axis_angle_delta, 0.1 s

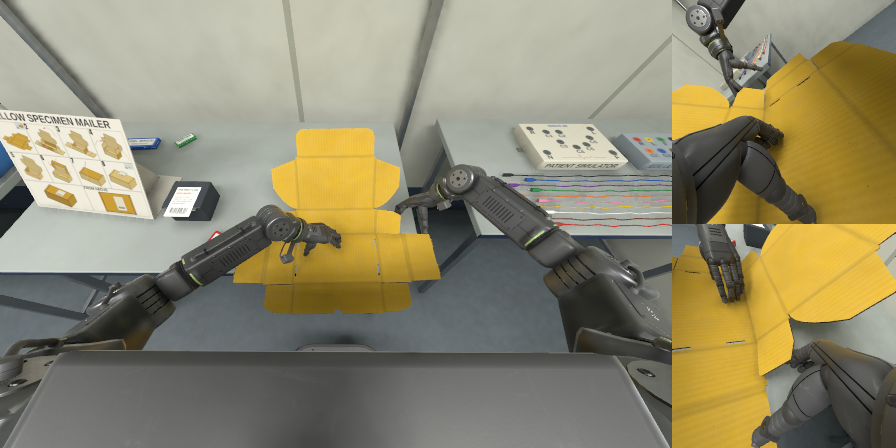R 497 -223 825, -38 6 -92, 65 72 -22, 81, tips 13 -11 103, 18 87 105, 4 90 105, -11 91 102, -24 88 86. L 427 41 792, 1 -4 -100, -28 96 -4, 81, tips 12 12 102, 18 -89 104, 3 -88 105, -11 -90 102, -24 -88 86. Base. Head 0 57. Camera 120 -1 1414, 54 0 -84, 0 -100 0

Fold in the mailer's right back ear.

right position: -3.1 0.5 1.2; rotation: 0.24 0.92 0.32 0.4; thumb: 0.0 0.0 0.0; index: 0.0 0.2 -0.1; middle: 0.0 0.0 0.0; ring: 0.0 0.0 0.0; little: 0.0 0.0 0.0
left position: -0.1 0.2 -1.0; rotation: 0.31 0.95 -0.02 0.4; thumb: 0.1 -0.2 0.1; index: 0.0 0.0 0.0; middle: 0.0 -0.2 0.1
base: 0.0 0.0 0.0
